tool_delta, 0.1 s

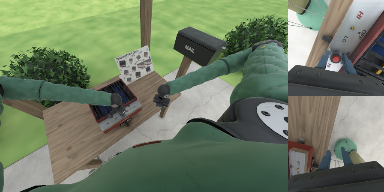R 126 686 360, 0 100 0, 91 0 -41, 32. L -186 735 320, 0 100 0, -79 0 61, 42. Base. Head -21 56. Camera 892, 0 83 56, 100 0 0

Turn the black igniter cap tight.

R500500500500500500500 L500499500500500477500 B500500500 E500500
